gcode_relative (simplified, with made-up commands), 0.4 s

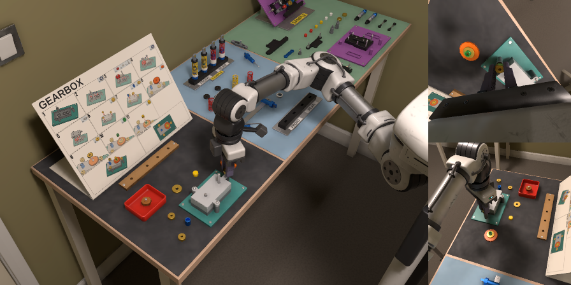R 582 282 66, 0 0 -100, -95 32 0, 17. Camera -7 815 952, 55 -45 -70, -64 -77 0

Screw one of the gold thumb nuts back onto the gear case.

G91 G1 X-0.3 Y-0.1 Z-5.2 A0.0 B0.0 C0.0 S9.0
